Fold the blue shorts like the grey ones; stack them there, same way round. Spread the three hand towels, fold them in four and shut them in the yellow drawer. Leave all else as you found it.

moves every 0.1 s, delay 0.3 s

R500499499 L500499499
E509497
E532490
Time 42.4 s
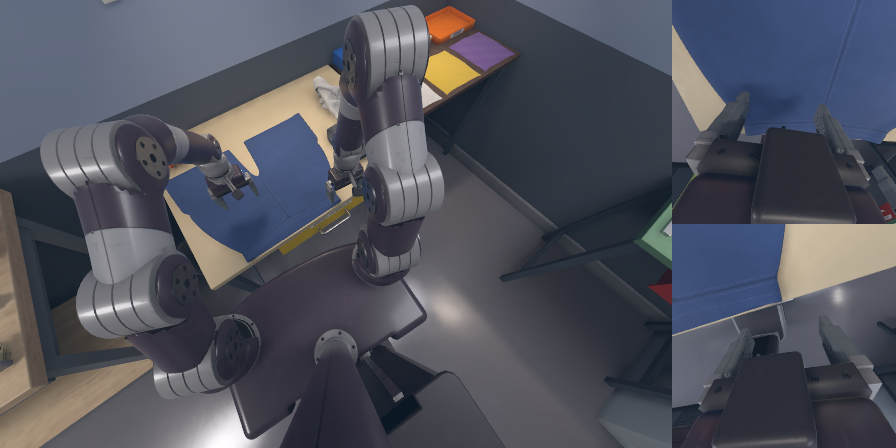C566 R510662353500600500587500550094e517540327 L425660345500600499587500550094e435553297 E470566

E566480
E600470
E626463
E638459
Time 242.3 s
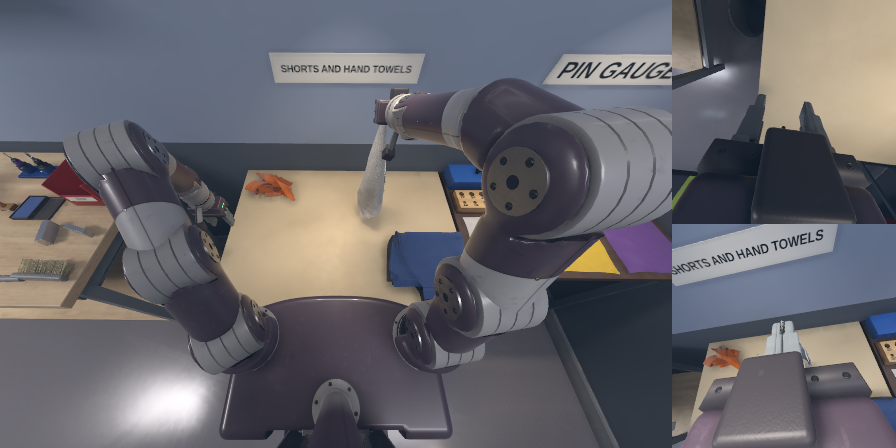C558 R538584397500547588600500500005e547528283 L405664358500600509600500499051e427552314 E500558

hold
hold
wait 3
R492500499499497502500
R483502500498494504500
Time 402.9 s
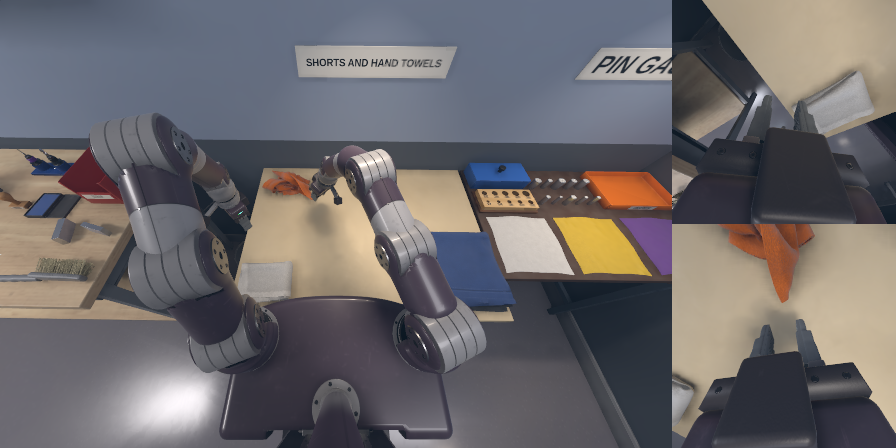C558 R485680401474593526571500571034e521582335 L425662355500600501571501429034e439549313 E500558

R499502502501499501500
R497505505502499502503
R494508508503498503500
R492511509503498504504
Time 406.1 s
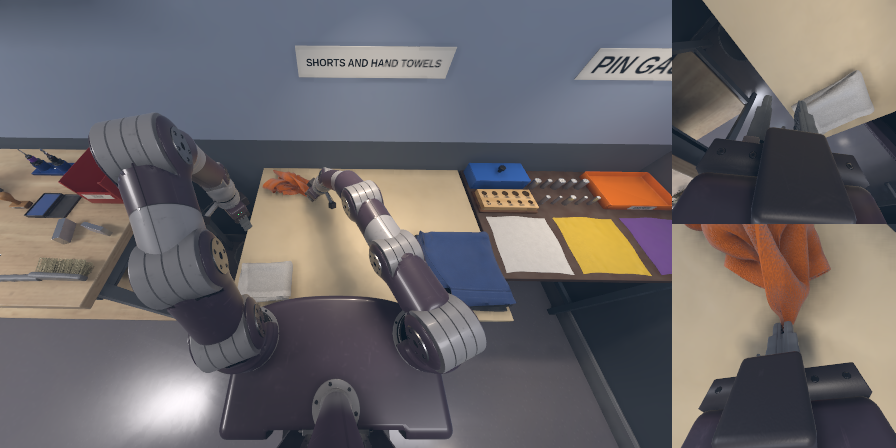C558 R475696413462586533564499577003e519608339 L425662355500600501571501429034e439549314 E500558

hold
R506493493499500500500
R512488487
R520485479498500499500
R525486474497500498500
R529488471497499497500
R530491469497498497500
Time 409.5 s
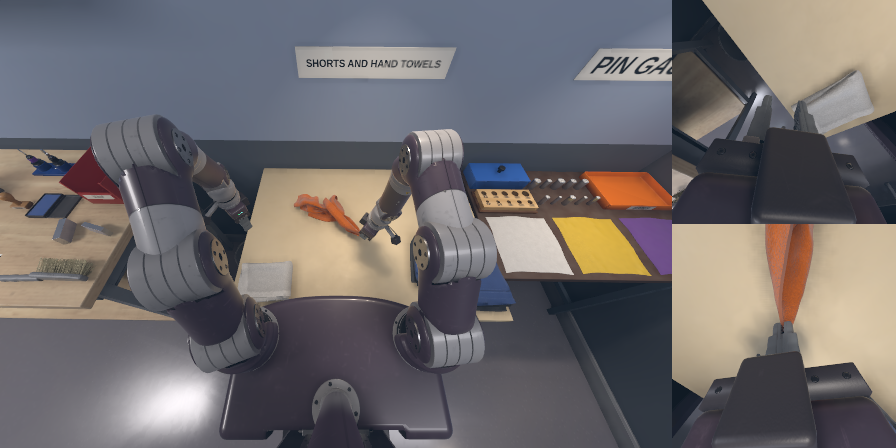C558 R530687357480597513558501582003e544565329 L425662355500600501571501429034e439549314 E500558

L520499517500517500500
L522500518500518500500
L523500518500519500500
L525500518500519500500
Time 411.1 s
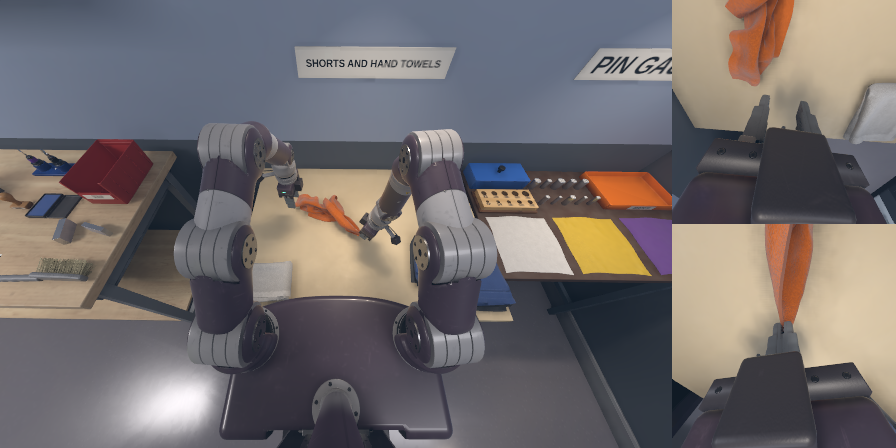C558 R530687357480597513558500582003e543565329 L465666383499600504481504402040e460561328 E500558

L527507514503518501500
L525507514503518501500
L525508514503519502500
L524509513503519502500
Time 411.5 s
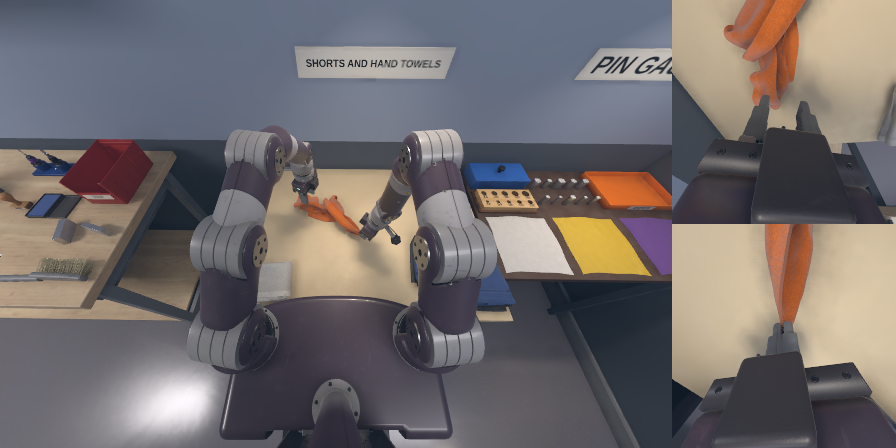C558 R530687357480597513558501582003e543565329 L477669390499600508456507411040e467567331 E500558

L523509512503518502500
L519507509503515501500
L513505506502511501500
L507502503501506500500
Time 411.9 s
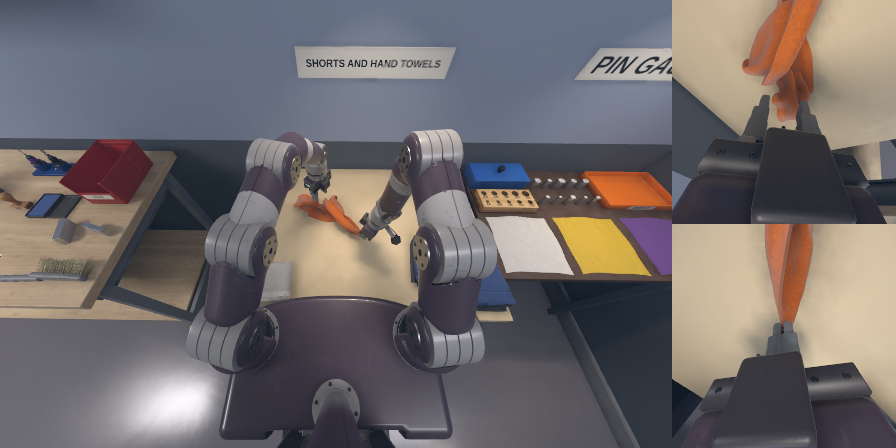C558 R530687357480597513558501582003e543565329 L488673396499599511433508426040e473574334 E500558

hold
hold
L499499499
hold
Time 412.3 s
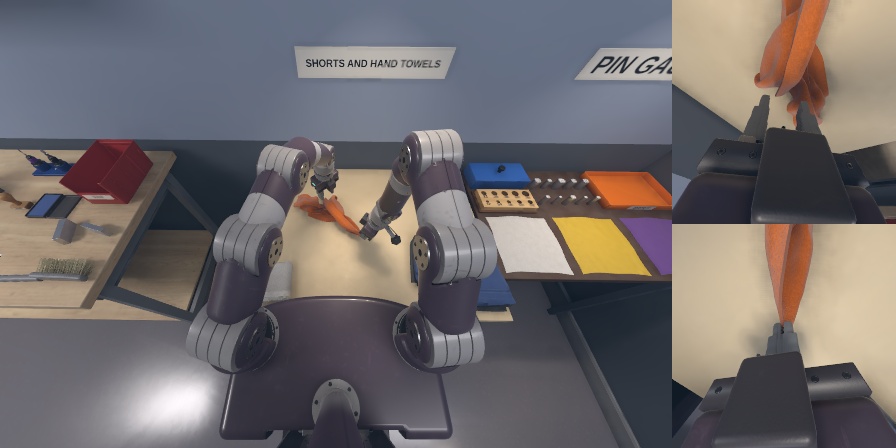C558 R530687357480597513558501582003e543565329 L493675399500599513423508437040e476579336 E500558

hold
L499499499
L498499499
hold
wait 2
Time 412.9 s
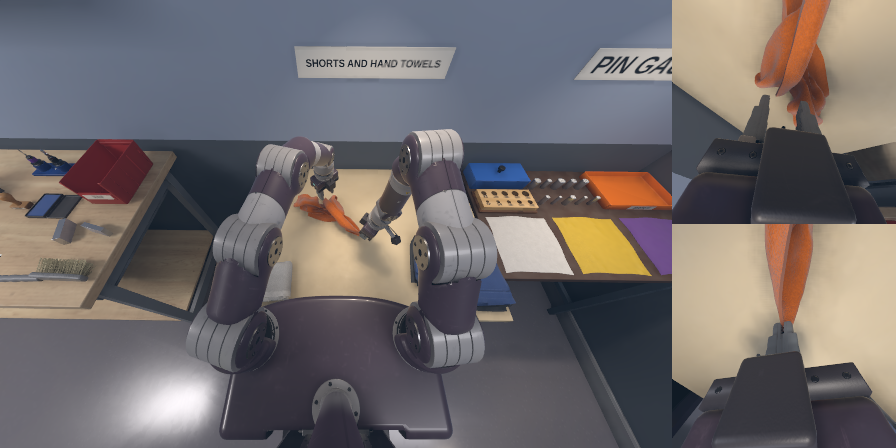C558 R530687357480597513558501582003e543565329 L492675399500599513423509436040e476579336 E500558

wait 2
L501504501501501500497
L501509504501502500492
L501515507500503501500
L501518508500503501488
L502521507501504501500
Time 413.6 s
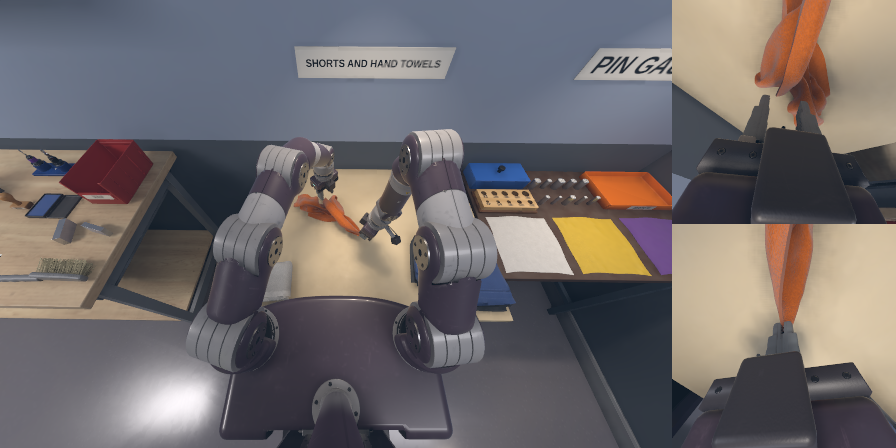C558 R530687357480597513558501582003e543565329 L492676399500599514423509437040e476579336 E500558

L501521505501504500500
L500521504
L500521503
L500518501
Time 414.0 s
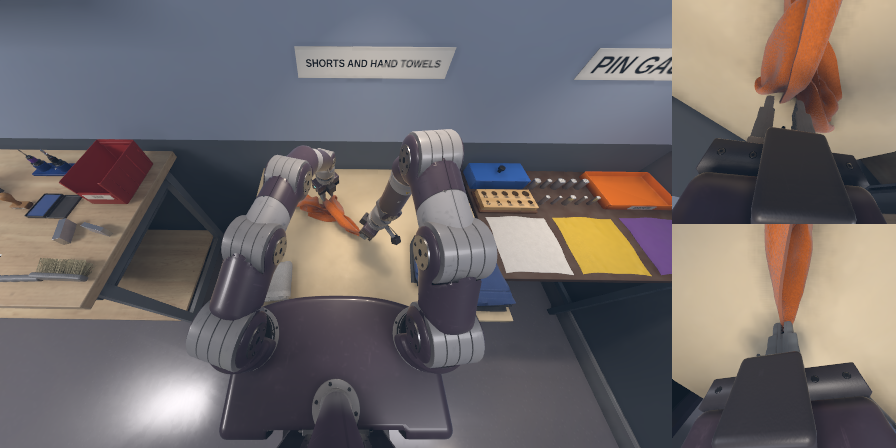C558 R530687357480597513558501582003e543565328 L493685403500599514420508441028e477588338 E500558

L500513500
L500506500
hold
hold
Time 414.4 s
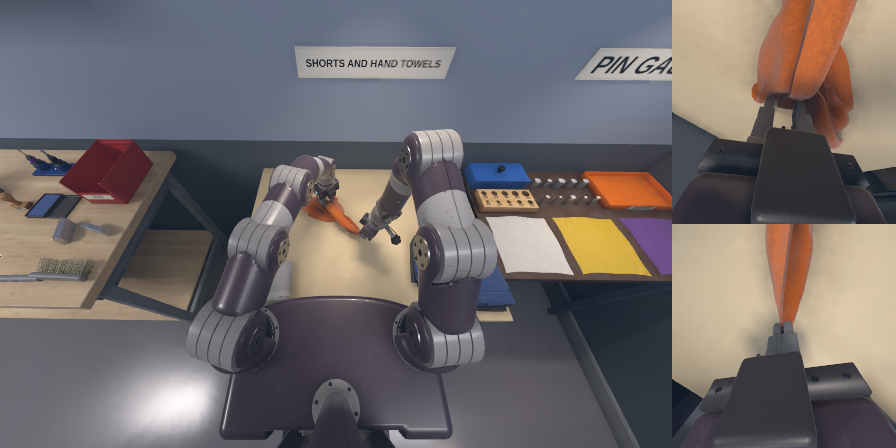C558 R530687357480597513558501582003e543565328 L493693404500599514419508442028e477596340 E500558

L499500499500500500490
L499500499500500500490
L500499499501500500491
L500499499501500500491
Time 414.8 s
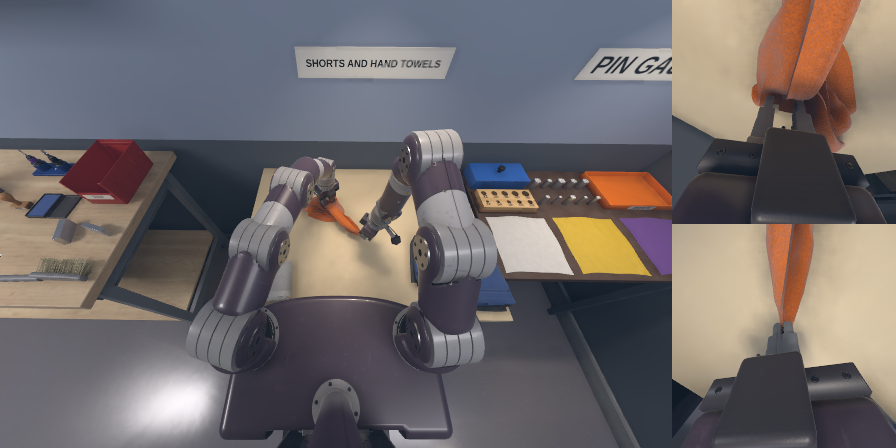C558 R530687357480597513558501582003e543565329 L493694404500599514419508442026e477598341 E500558

L500499498500500500495
hold
hold
hold
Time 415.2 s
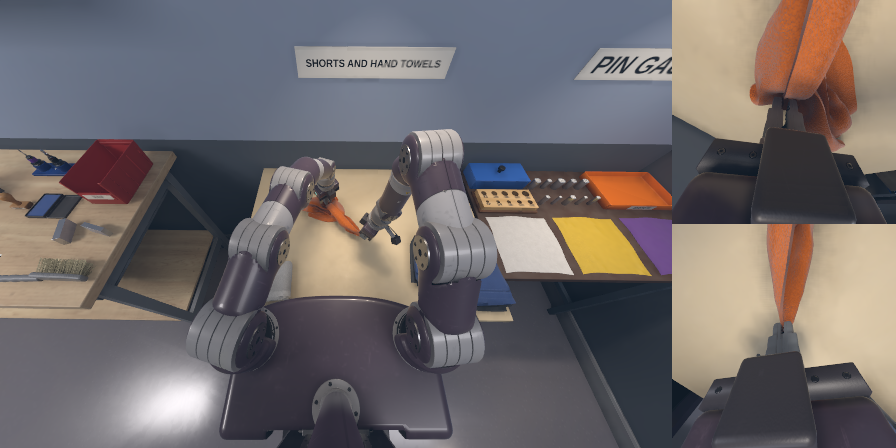C558 R530687357480597513558501582003e543565329 L493694404500599515419509442003e477598340 E500558

L499500499
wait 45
R500496499500499499500 L500494498
R500492499 L501488498
R501488498499498498500 L501481497
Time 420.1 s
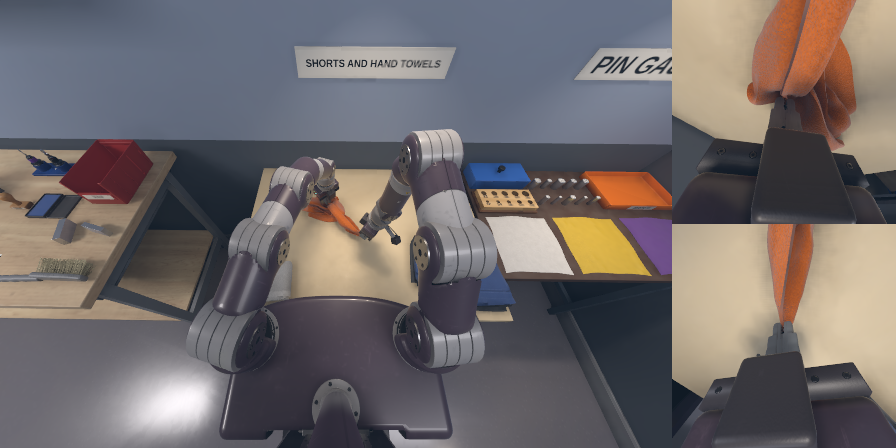C558 R530687357480597513558501582003e543565329 L493694404500599514419509442003e477598341 E500558

R502486497499498498500 L500477495500499500500
R503485497498497498500 L499476493499496500500
R503484498498496497500 L498476491499494499500
R505484498498496497500 L497477489498493499500
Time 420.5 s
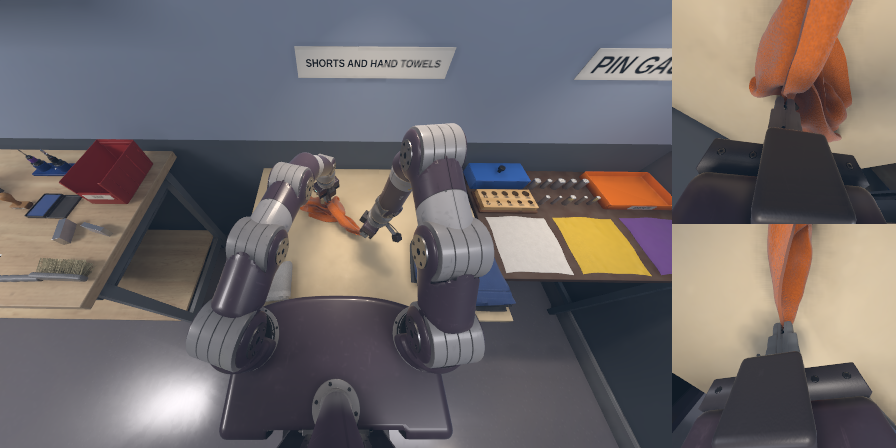C558 R530684357482598512556500583003e543562328 L493689403500599514419509442003e477594340 E500558

R506484499499496497500 L496479486498492499500
R508483499499496498500 L495479484498492499500
R509483499499496498500 L494480483499492499500
R508486499499496498500 L494484484499493499500
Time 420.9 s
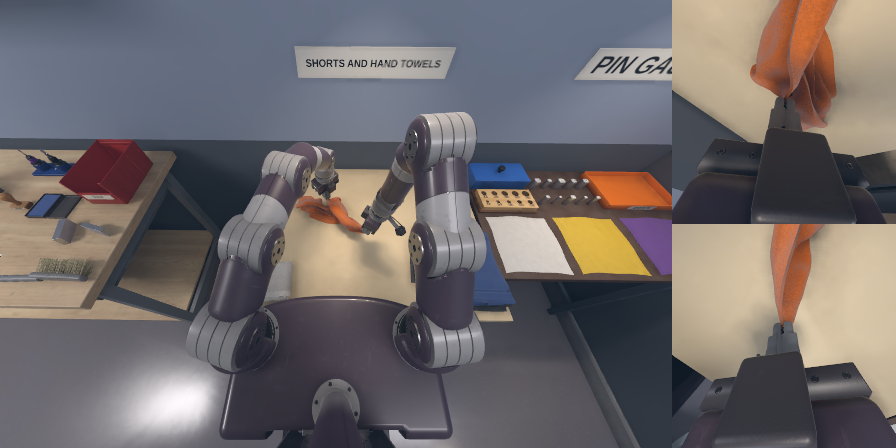C558 R532677357484598509552500585003e543556326 L493679400500599513424508435003e476584337 E500558

R507490499499497498500 L495488487499495500500
R504494500 L497494492
L499498497499499500500
hold
